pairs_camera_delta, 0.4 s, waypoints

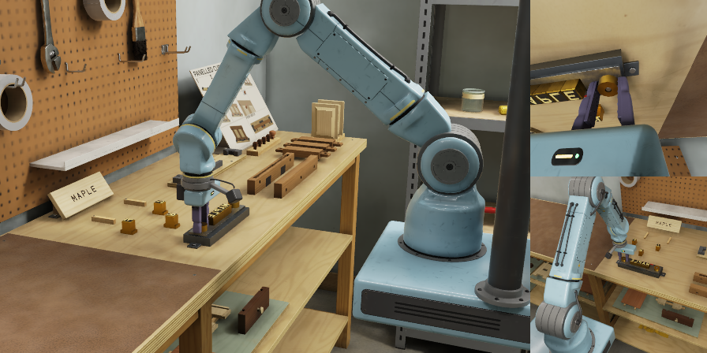R -142 107 1457, -2 96 28, -31 26 -91, 26. Base. Camera 551, 1 -96 -28

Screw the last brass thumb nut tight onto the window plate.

position x=-2 y=+0 z=+2 rotation rx=-0.2 ry=+17.8 rz=+4.6 grip=-12 | base forward=+0 left=+0 turn_left=+0.0
